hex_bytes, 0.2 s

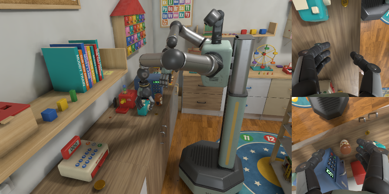R 135 510 1283, -1 100 -1, -53 -1 -85, 84, tips 0 -52 145, 23 50 147, 0 50 147, -23 50 147. L -34 566 1021, 0 100 0, 88 0 -48, 53, tips 0 36 145, 23 -35 147, 0 -35 147, -23 -35 147. Base. Camera 1464, -2 43 90, 100 6 0

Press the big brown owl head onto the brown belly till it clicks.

done
